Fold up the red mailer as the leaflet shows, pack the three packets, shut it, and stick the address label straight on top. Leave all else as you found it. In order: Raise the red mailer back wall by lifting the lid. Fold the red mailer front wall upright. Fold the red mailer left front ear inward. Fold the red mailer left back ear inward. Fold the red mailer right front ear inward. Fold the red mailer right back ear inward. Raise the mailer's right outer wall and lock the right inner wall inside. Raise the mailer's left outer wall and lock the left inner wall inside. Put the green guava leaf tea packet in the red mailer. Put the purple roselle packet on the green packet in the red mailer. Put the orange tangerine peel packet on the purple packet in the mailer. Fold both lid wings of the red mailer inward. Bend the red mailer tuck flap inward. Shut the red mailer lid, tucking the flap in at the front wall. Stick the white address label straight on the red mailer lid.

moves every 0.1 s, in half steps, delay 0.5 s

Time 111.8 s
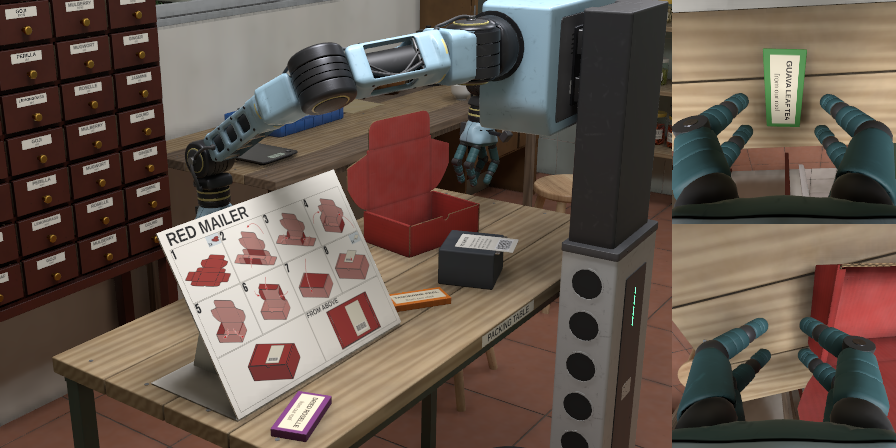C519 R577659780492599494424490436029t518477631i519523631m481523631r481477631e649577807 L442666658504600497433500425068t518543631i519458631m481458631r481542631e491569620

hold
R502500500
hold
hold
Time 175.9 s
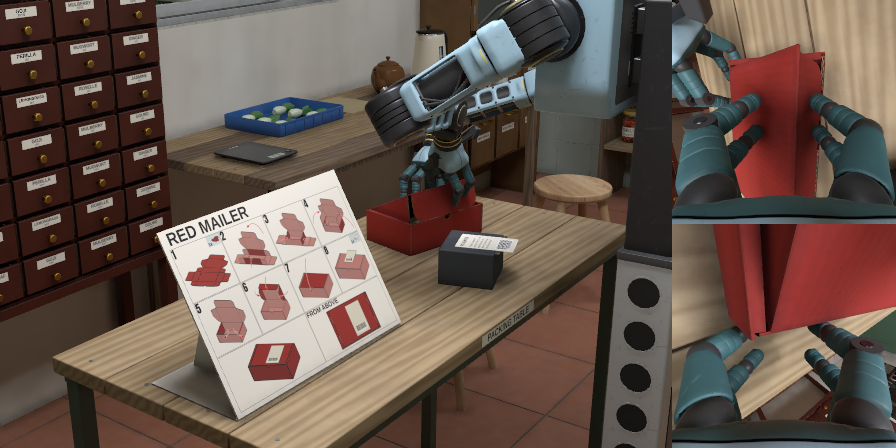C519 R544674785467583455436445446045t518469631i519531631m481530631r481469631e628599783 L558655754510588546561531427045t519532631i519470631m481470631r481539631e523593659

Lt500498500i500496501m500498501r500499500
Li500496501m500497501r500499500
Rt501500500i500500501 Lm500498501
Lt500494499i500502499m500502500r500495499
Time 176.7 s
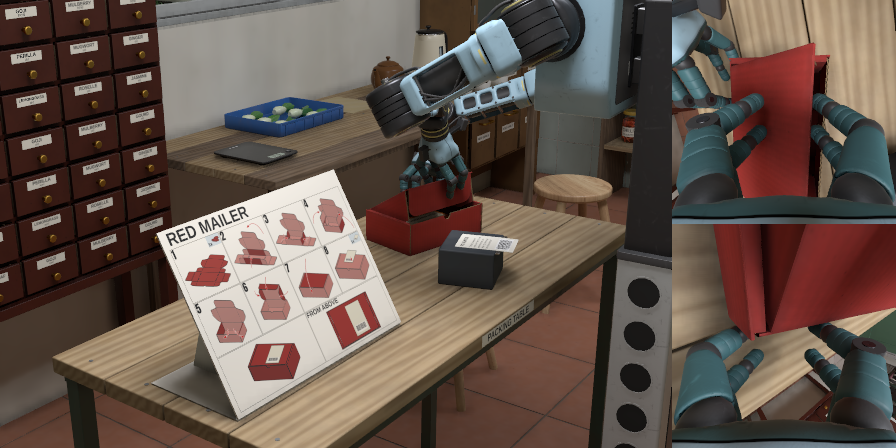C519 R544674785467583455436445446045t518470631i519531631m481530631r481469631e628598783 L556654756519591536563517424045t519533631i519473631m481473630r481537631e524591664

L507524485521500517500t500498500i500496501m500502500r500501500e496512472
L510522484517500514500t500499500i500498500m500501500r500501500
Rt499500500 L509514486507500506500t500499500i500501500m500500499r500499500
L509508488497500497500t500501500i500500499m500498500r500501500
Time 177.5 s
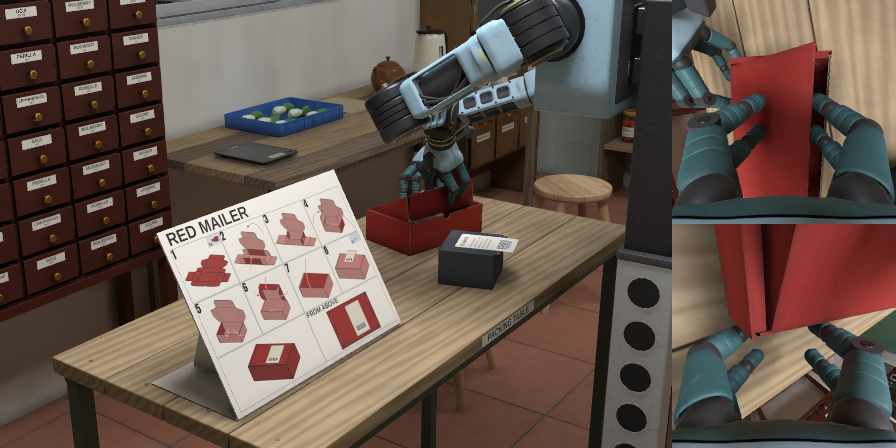C519 R544674785467583455436445446045t519470631i519531631m481530631r481469631e628598783 L557657755511588546560531426042t519533631i519475630m481472630r481536631e523593660

L509514486474500478500i500489501m500493501r500503500
L509520488471500475500m500494501r500499500
L509526490476500480500r500498500
L506524493i500498500
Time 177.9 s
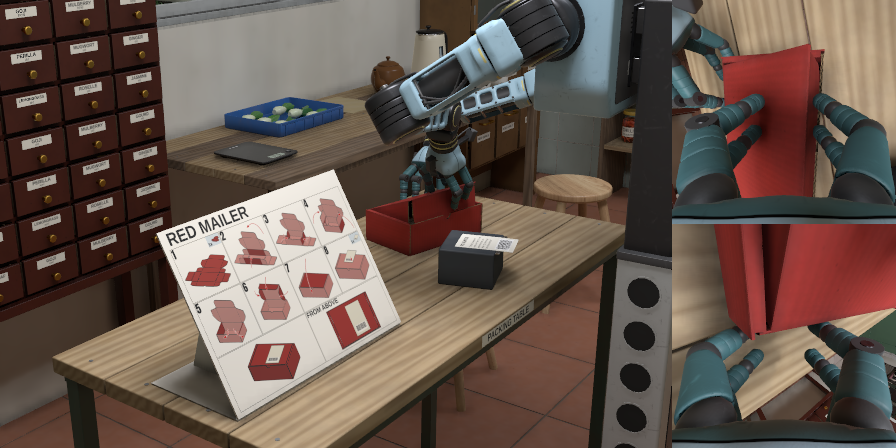C519 R544674785467583455436445446045t518470631i519531631m481530631r481469631e628598783 L558658754513589543561526425046t519535631i519473630m481467630r481540631e523593660

hold
Ri500500501 L503508497498500498500m500501500
Lm500503500
hold
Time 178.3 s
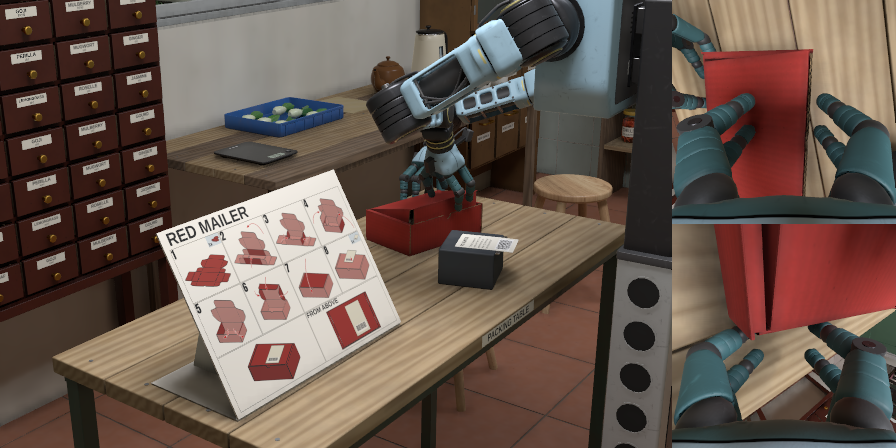C519 R544674785467583455436445446045t518470631i519531630m481530631r481469631e628598783 L559660752522592532563511423060t519539631i519463631m481460631r481541631e524592663

Lm500505501
Lm500506501
hold
R502496498 L503498497m500507500
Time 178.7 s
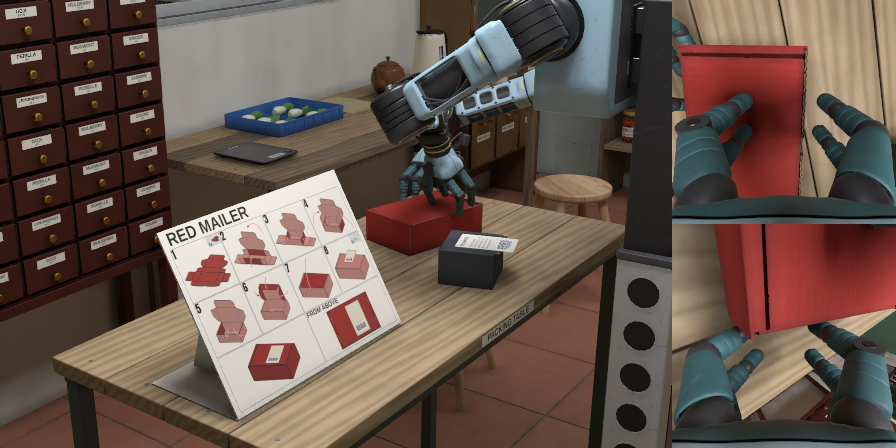C519 R544674785467583455436445446045t518470631i519531631m481530631r481469631e628598783 L560663751527593527563504423061t519539631i519462631m481457631r481539631e526593664

R507484514500502500500 L501474496m500507500
R515464532500504500500 L500442498m500508500
R532434550 L500412500m500503500e475462502
R548408558500504500500 L500404500500502500500m500499500
R551396553 L500426498m500497500
R544398543 L500456498
R525406533
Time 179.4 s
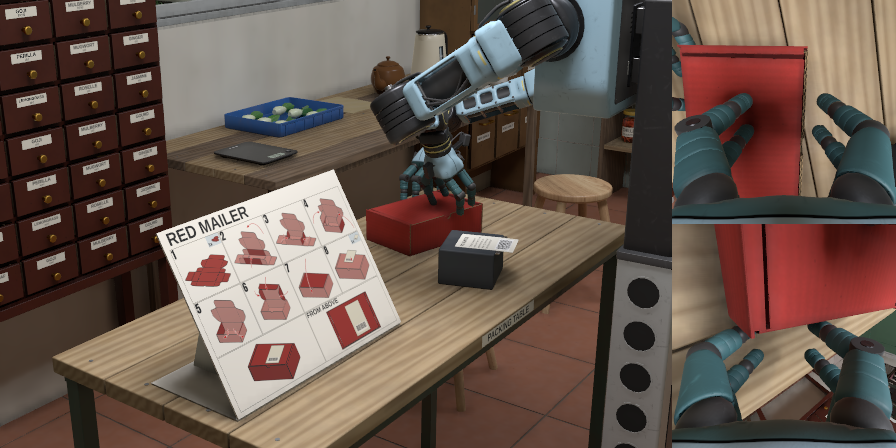C519 R545674785467583455436445446045t518470631i519531631m481530631r481469631e628598784 L560662751527593526563504423061t519539631i519462631m481461631r481539631e526593664

R508418527
R500444518
hold
R500488502
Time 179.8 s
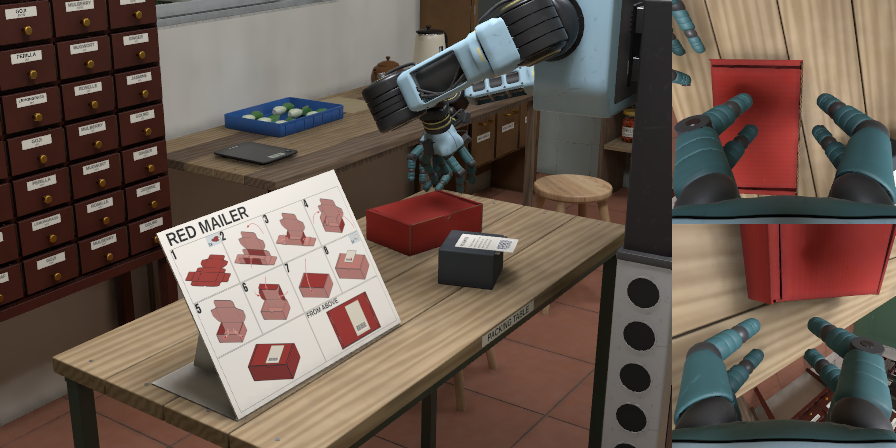C519 R552660795466583456434446448045t518470631i519531631m481530631r481469631e639591790 L560648751527593526563504422061t519539631i519462631m481462631r481539631e522587664

hold
hold
hold
B497499503
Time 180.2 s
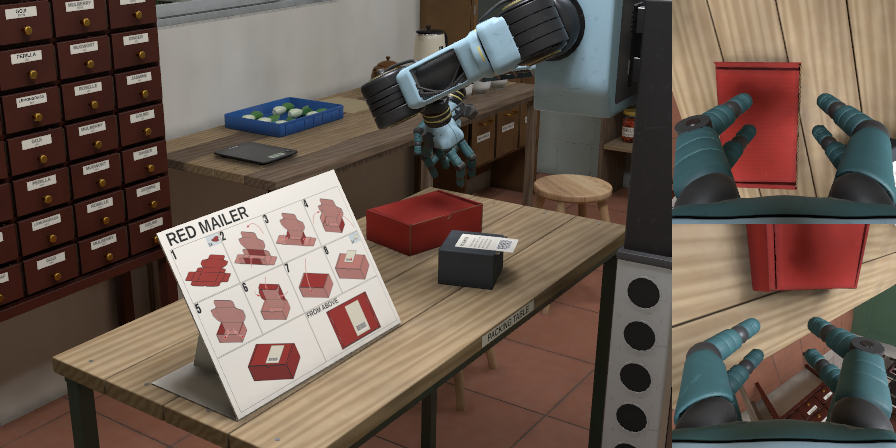C519 R554649799466583456434446448045t518470631i519531631m481530631r481469631e641588793 L560646751527593526563504422061t519539631i519462631m481461631r481539631e522587664

B486497515
B471492531
L506496493500500500500 B457488546
B448485555
B446485557
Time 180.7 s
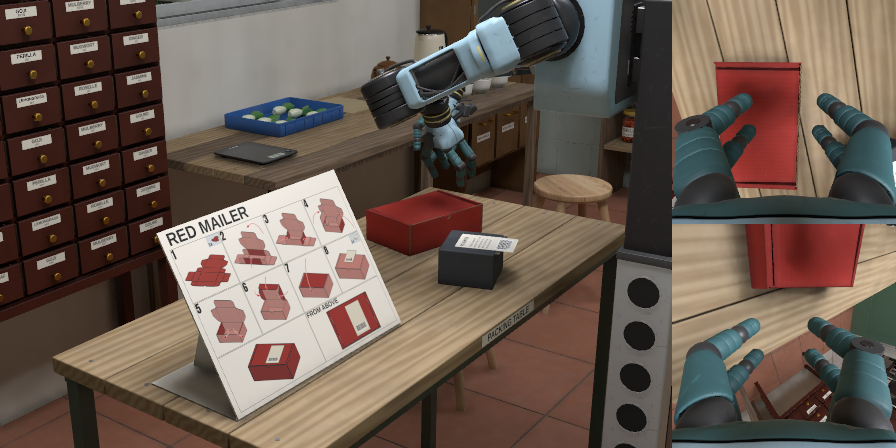C519 R553647800466583455434445448045t518470631i519531631m481530631r481469631e641588793 L560646751527593526563504422061t519539631i519462631m481461631r481539631e522587664

B450486552
B462489541
B477494525
L493504503
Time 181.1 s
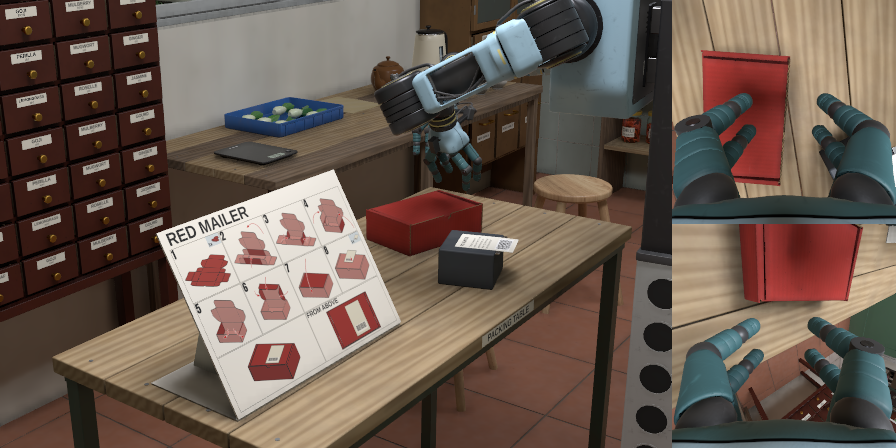C519 R553648791470583453438446443045t518470631i519531631m481530631r481469631e642587791 L563647743526593528568503427061t519539631i519462631m481461631r481539631e532587653

hold
hold
hold
hold
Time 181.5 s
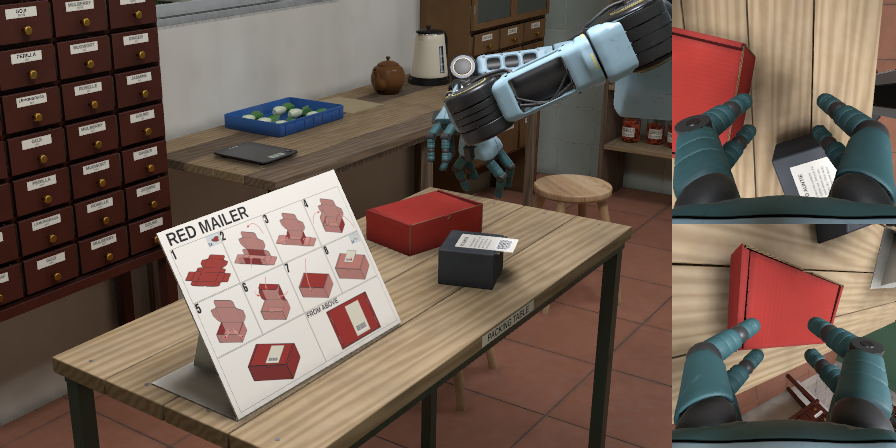C519 R559647772477583449448445435045t518470631i519531631m481530631r481469631e644588785 L575646726521593532578504438061t519539631i519462631m481461631r481539631e556587634

hold
L503498497
hold
hold
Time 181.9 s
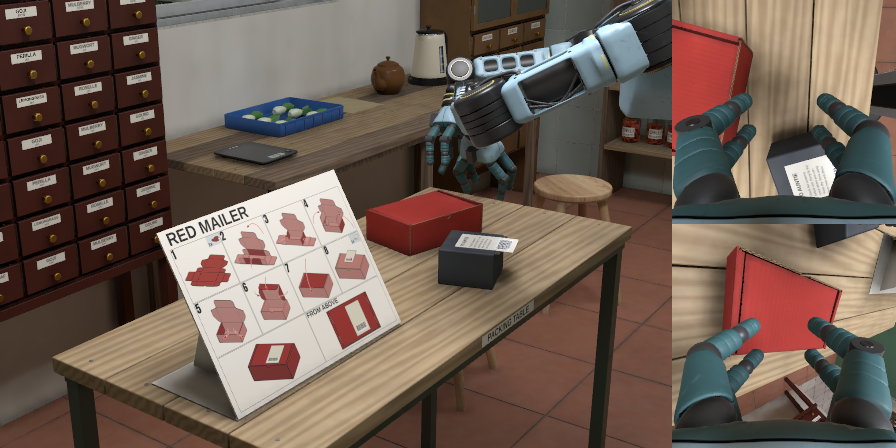C519 R557648771478583449448446434045t518470631i519531631m481530631r481469631e644588785 L574647726521593532579503439061t519539631i519462631m481461631r481539631e559587632

hold
hold
hold
L509502471496492516500t500498500i500503500m500503500r500497500
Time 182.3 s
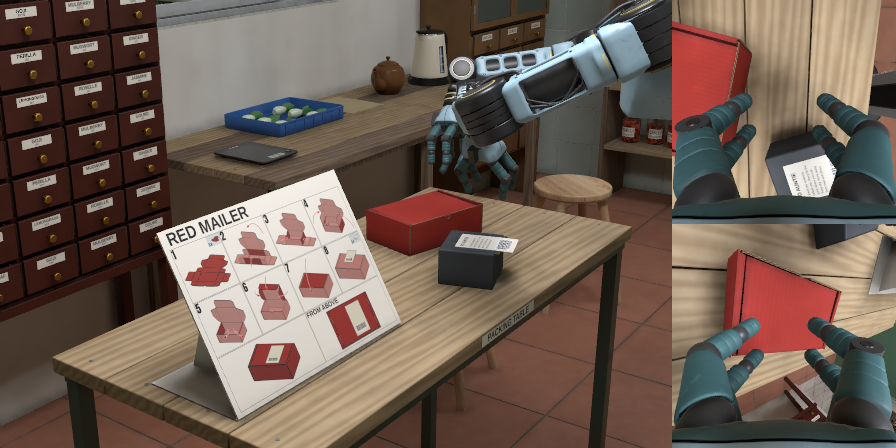C519 R558647771478583449449445434045t518470631i519531631m481530631r481469631e644588785 L576646725521593532579503439061t519539631i519462631m481461631r481539631e559587632

L515508446493482531500t500493499i500511499m500511499r500489499
L521510425492476543500t500495500i500504500m500505500r500495500
L525512419494474544500t500495500i500507500m500507500r500492500
L525512419496476542500t500487498i500518497m500517496r500482497
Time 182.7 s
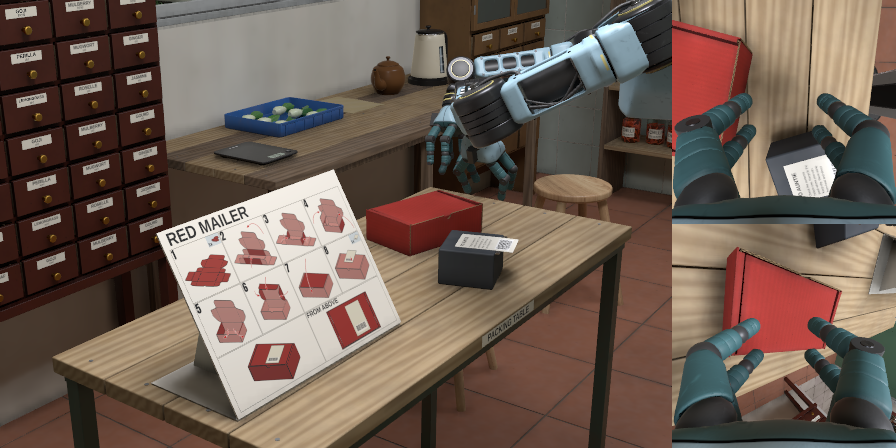C519 R558647771478583449448445434045t518470631i519531631m481530631r481469631e644588785 L575646725521593532579503439061t519539631i519462631m481461631r481539631e559587632

L525516419497478540500t500497500i500504500m500505500r500496500
L523518419497478540500t500490498i500514497m500514497r500487497
L523518419497478538500t500502501i500497501m500497501r500503501
L523518419499478539500t500498500i500502500m500502500r500497500
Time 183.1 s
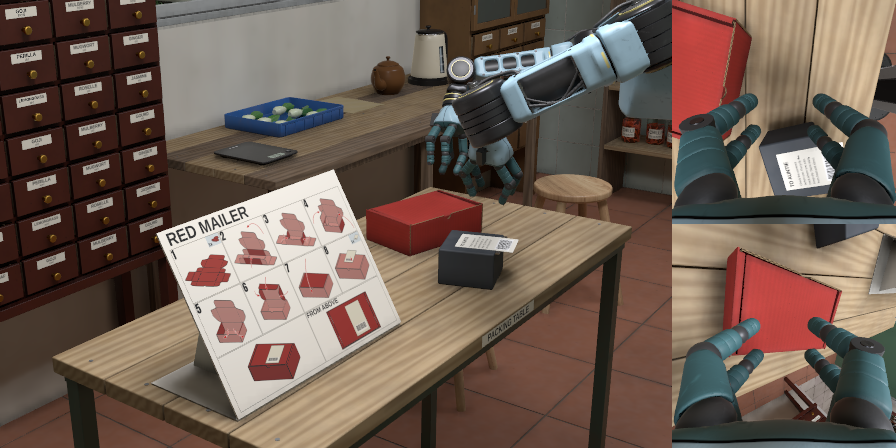C519 R558647771478583449448445434045t518470631i519531631m481530631r481469631e644588785 L576648719507595530582512445050t519534631i519468630m481468631r481533631e558586628

L525520419499478541500t500499501i500497502m500497502r500502502e515526495
L525522419501478541500i500503500m500504500r500496500e518528500
L524522423501480539500i500499501m500499501r500501501
L517516444502486529500t500496499i500506499m500506499r500494499
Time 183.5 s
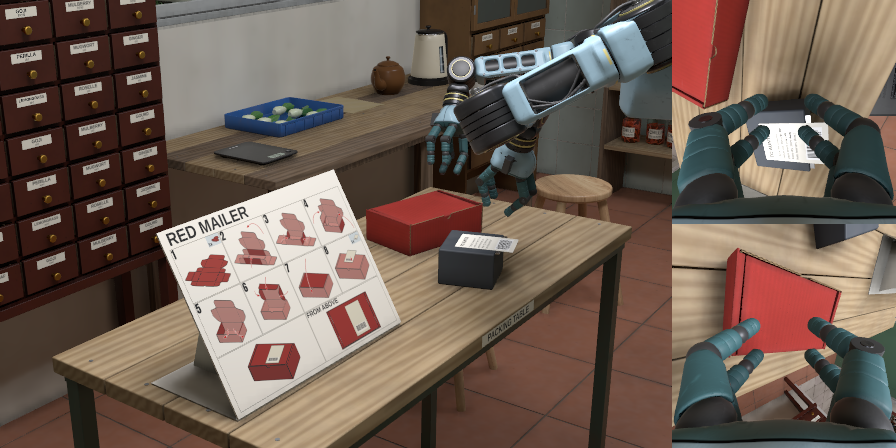C519 R558647771478583449448445434045t518470631i519531631m481530631r481469631e644588785 L580651705478594527584533456029t519525630i519480629m481480629r481521629e558589622

Lt500500501i500498501m500497501r500503501
Lt500500501
hold
Lm500498500r500502500
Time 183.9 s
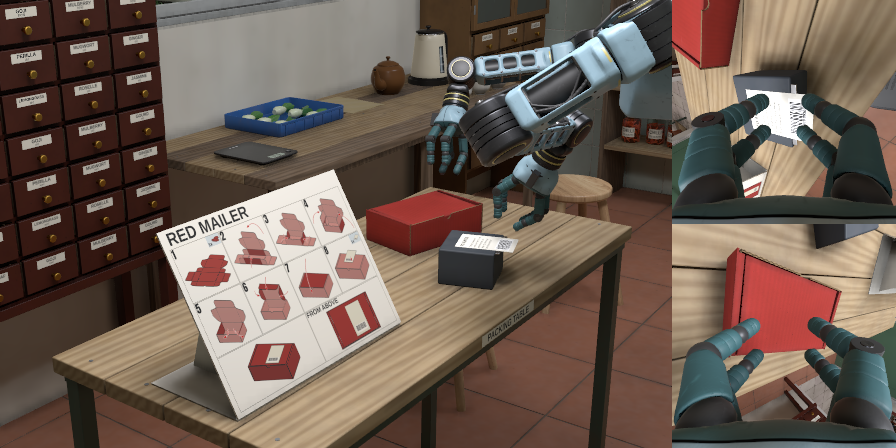C519 R558647771478583449448445434045t518470631i519531631m481530631r481469631e644588785 L582653694457587524580549465029t519524631i519479630m481479630r481521630e560592621

hold
L500508498500498500500
L500520502500494500500
L499532504500492500500
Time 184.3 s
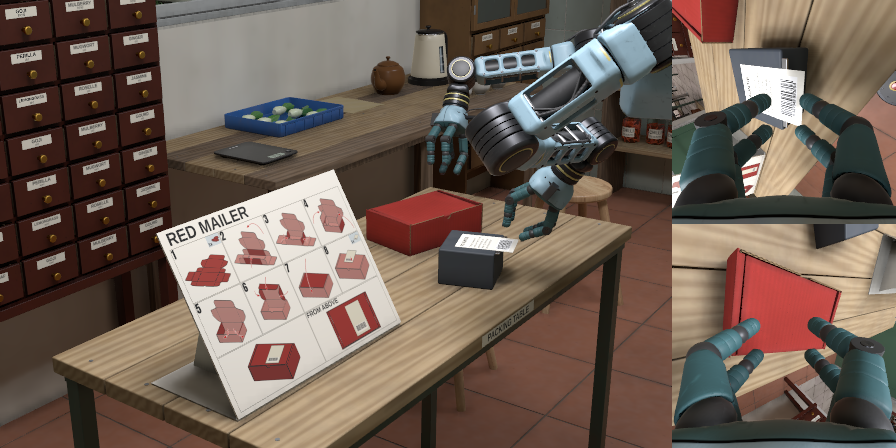C519 R558647771478583449448445434045t518470631i519531631m481530631r481469631e644587785 L584655687445581522575559471027t519523631i519479631m481479631r481521631e562595621

L499540504
L497540503
L494538501
L485530503500500500500e499500504
L474518506
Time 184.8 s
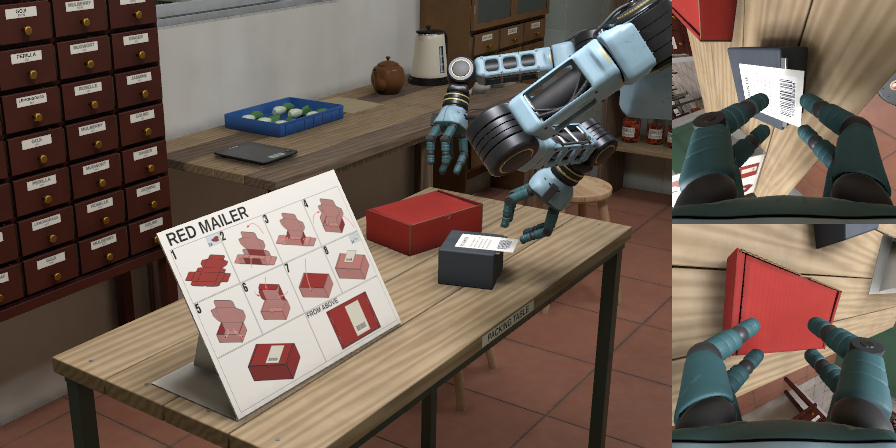C519 R558647771478583449448445434045t518470631i519531631m481530631r481469631e644587785 L584657687445581520576559472029t519523631i519478631m481477631r481523631e564596622

L472504508t500497499i500504499m500503499r500497499
L483490504t500494498i500509498m500508498r500492498
L496484499t500495500i500504500m500504500r500496500
L505482497m500503501r500497501
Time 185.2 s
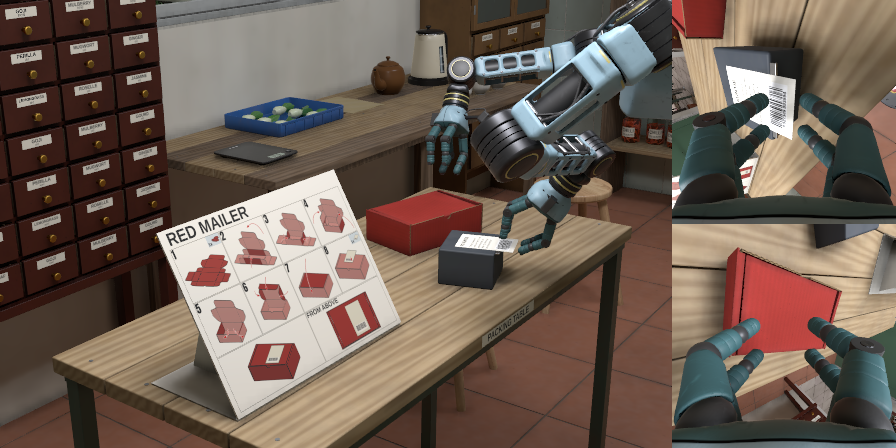C519 R558647771478583449448445434045t518470631i519531631m481530631r481469631e644587785 L583663688444581519576559473029t519523631i519478631m481477631r481523631e565598622

L507484495t500499500i500503500m500502500r500498500
L507486495t500497500i500503500m500503500r500497500
L505490495t500495500i500504500m500504500r500496500
L505492497i500504501
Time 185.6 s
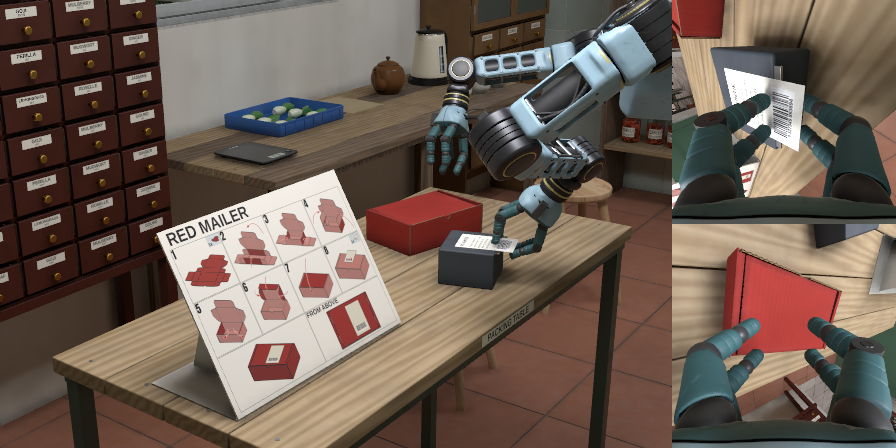C519 R558647771478583449448445434045t518470631i519531631m481530631r481469631e644588785 L579665689444581519576559473023t519520631i519481631m481480630r481520630e564597622

L505492497t500496500i500504500m500504500r500496500
L505492497t500495500i500505500m500504500r500496500
Li500505500m500504500r500496500
Lt500495500i500505500m500504500r500496500
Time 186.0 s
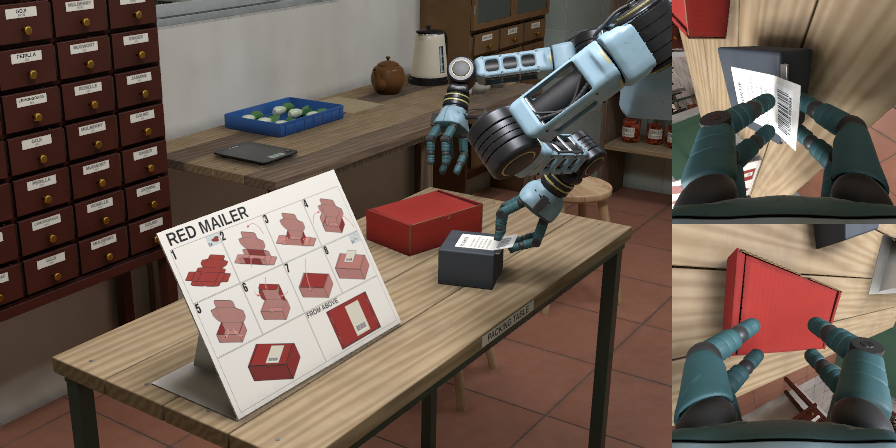C519 R558647771478583449448445434045t518470631i519531631m481530631r481469631e644588785 L580662689445581519576559473016t519517631i519485631m481483630r481517630e564597622

Lt500495500i500505500m500504500r500496500
Li500504500m500504500r500496500
Lt499500500i500500499m500504501r500496501
Li500500499m500504500r500496500
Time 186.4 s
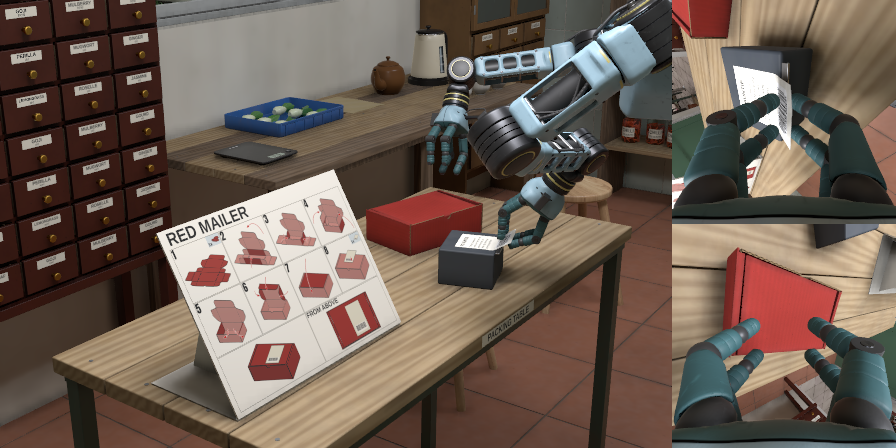C519 R558647771478583449448445434045t518470631i519531631m481530631r481469631e644588785 L580661689444581519576559473006t519511631i519489631m481488631r481513631e564597622

L498490500t500495498i500507497m500504498r500497498
L491472502t500491496i500512495m500507495r500492495
L487456503t500489495i500515493m500511493r500489493e484478500
L485444503m500511494
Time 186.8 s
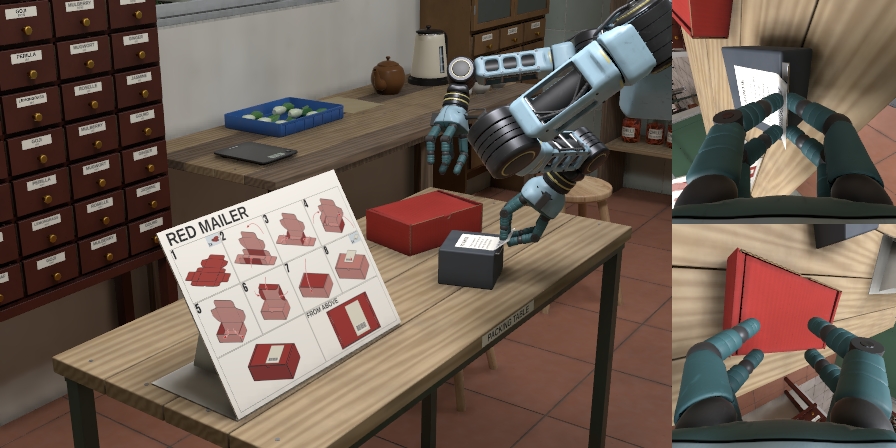C519 R558647771478583449448445434045t518470631i519531631m481530631r481469631e644588785 L581660689444581519576559473000t519507632i519492632m481492631r481508631e564597622

L485442503t500491496r500490495
L487440503
L487440503r500491496
L489440504
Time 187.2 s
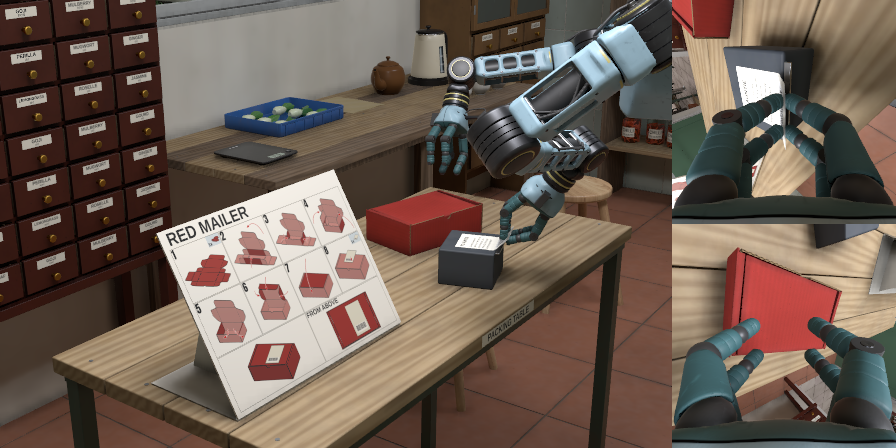C519 R558647771478583449448445434045t518470631i519531631m481530631r481469631e644588785 L580659689444581519576559473000t518506631i519493631m481493631r481507631e563596622

L489440502e485474503
L489440502
L489450502
L494468501
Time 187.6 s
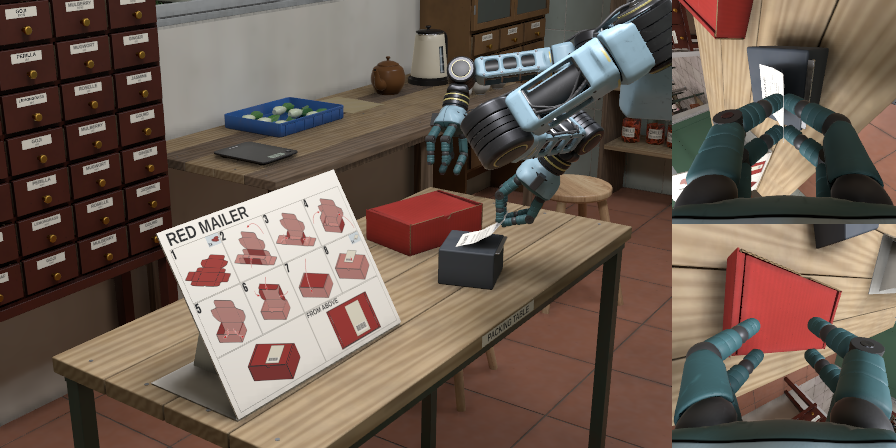C519 R558647771478583449448445434045t518470631i519531631m481530631r481469631e644588785 L578650690445581519577559473000t518505631i519493631m481494630r481506630e560592621

hold
hold
hold
hold
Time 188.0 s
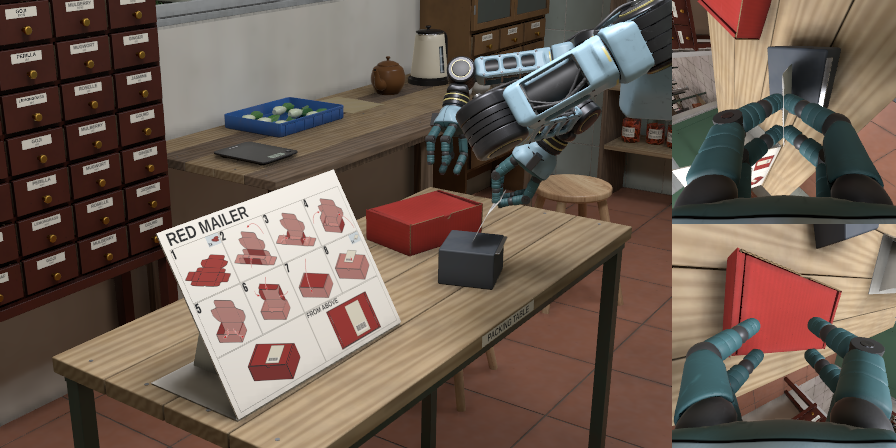C519 R558647771478583449448445434045t518470631i519531631m481530631r481469631e644588785 L576641691445581519577559473000t518505631i519493631m481494630r481506630e558589621

R481482504495520493500t500502500i500496499m500497500r500503500 L490480533510514510500
R460468511491540484500t500507499i500489498m500490499r500510499 L478464569520528519500
R445454518487560476500t500505500i500495500m500496500r500505500 L466462601527538527500e485464527
R440452519486568472500t500507498i500491498m500491498r500509498 L463474617528542529500e490468535
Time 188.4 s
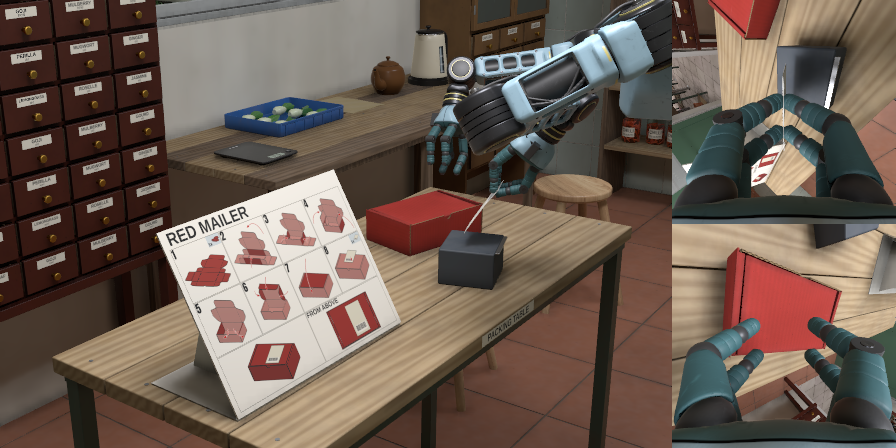C519 R558647771478583449448445434045t518470631i519531631m481530631r481469631e644588785 L575637691445581519576559473000t518505631i519493631m481494630r481506630e557587621

R448456521482574471500t500502501i500499501m500499501r500501501 L459492626527540533500e497480540
R461464518480576471500t500506499i500491498m500491498r500509498 L459508632529540535500e504490546
R476474515478578470500t500499501i500501501m500502501r500499501 L459522634528538537500e513502552
R489482512476580470500t500504499i500494499m500494499r500507499 L459534632528536539500e520512556
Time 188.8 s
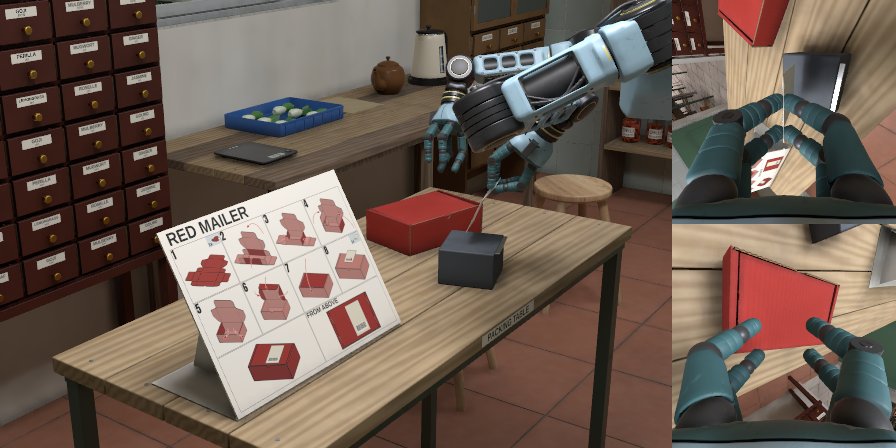C519 R555645772476583449442446439039t518472631i519527631m481527631r481472631e643587785 L573634695443578525573563472000t518505631i519493631m481494630r481506630e557586623

R500488510476580472500t500499500i500502501m500502501r500498501 L461552624528534539500e531526562
R508494510474580471500t500503499i500496499m500496499r500504499 L463566617526530539500e542538565
R517500506471578473500t500499501i500503501m500503501r500497501 L464578603524524536500e557548566
R528508502469578474500t500502501i500501501m500500501r500500501 L466580587521518532500
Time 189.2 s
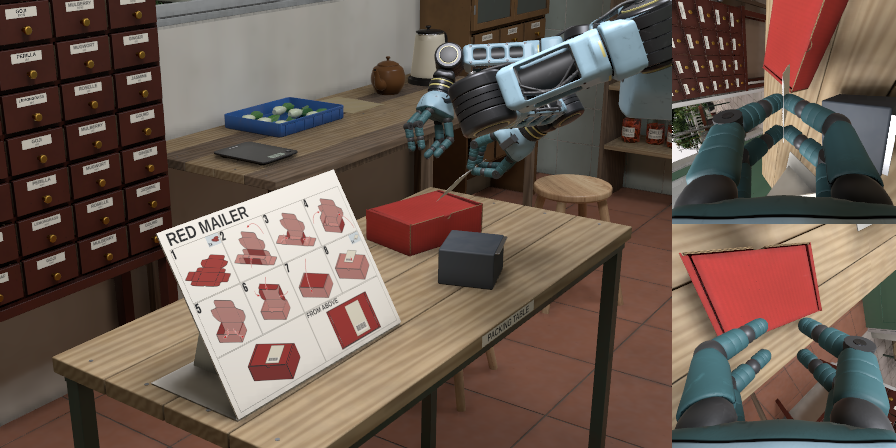C519 R546639776470582452416453473026t518478631i519521630m481521630r481479630e637585784 L567632716439562548554578468000t518505631i519493631m481494630r481506630e556582629

R544520498469574476500t500502500i500496500m500497500r500504500 L477560556514512522500
R559530493470570479500t500504500i500497500m500497500r500503500 L489534528508508510500
R568538489472564479500t500504499i500493498m500494498r500506498
R569538487475554482500t500510496i500485494m500485494r500515494
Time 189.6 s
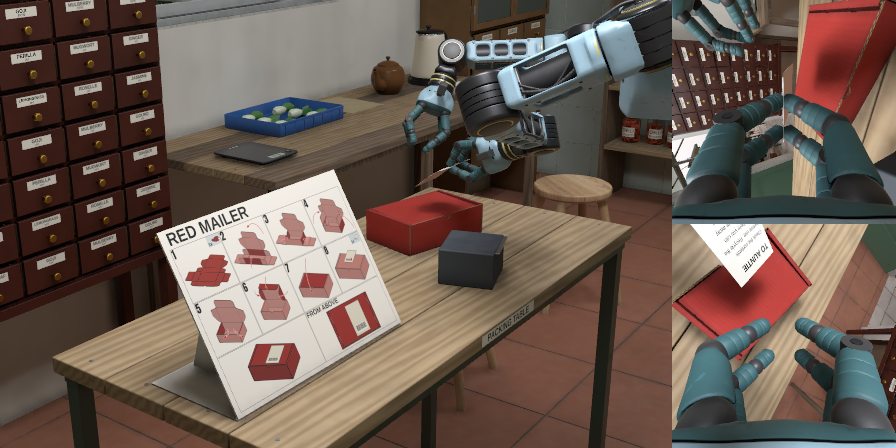C519 R545637778463582456407468518022t518480630i519518630m481519630r481482630e640585785 L560639737438540567530591473000t518505631i519493631m481494630r481506630e560585639

R552528489482536488500t500501500i500497500m500498500r500503500
Rt500504499i500493498m500493498r500507498
R511506496t500496503i500508504m500507504r500492504
Ri500508503m500506503
